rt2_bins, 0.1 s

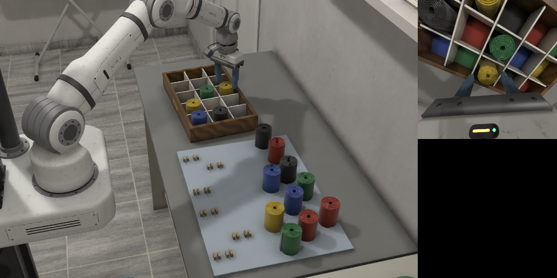R 607 437 871, 0 0 -100, -58 82 0, 61. Base. Camera 178 -1071 1804, 19 78 -60, 97 -24 -1

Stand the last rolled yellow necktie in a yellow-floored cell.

0 127 117 138 128 128 130 100 128 128 128
